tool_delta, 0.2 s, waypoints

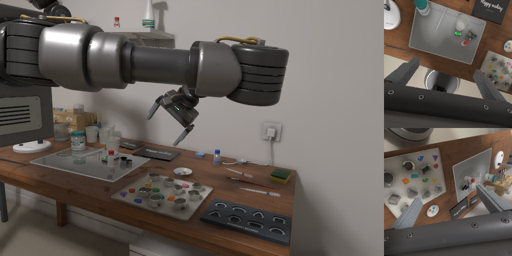R -80 193 807, -51 78 36, -76 -61 23, 110. L -467 48 1026, 7 97 25, 96 0 -28, 110. Base. Camera 1209, 1 22 97, 100 -6 0

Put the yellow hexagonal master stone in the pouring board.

R501522511510511490500 L500500500 B500500500
